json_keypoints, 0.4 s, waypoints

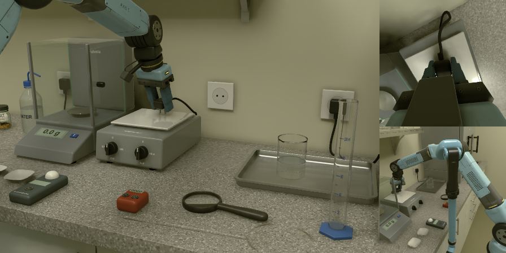R 251 814 129, 7 30 -95, 97 -24 0, 40. Camera 805 -259 408, -38 88 -27, 92 40 -1
{"arm": {"points": [241.9, 778.4, 243.2, 221.8, 821.3, 129.0, 279.7, 807.1, 129.0]}}

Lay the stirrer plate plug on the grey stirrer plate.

{"arm": {"points": [243.5, 778.6, 241.0, 212.5, 824.1, 126.9, 291.8, 804.8, 126.8]}}
